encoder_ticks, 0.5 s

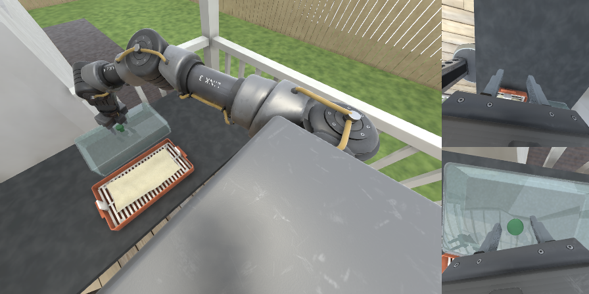R joints 94 -4 -126 45 -48 16 -50, 737 -57 97, 32 12 -94, 35 -94 0, 61. L joints 122 44 -127 108 -70 17 55, 500 360 202, 0 0 -100, 100 -7 0, 50. Torso joints 733. Base. Camera 98 -51 615, 36 -39 -84, -73 -68 0
3122,2002,611,2562,1500,2234,1481,61,3431,2554,600,3277,1249,2237,2675,50,733,0,0,2048

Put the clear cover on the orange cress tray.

3114,2000,612,2557,1503,2230,1478,21,3430,2554,600,3277,1250,2236,2675,50,733,0,0,2048
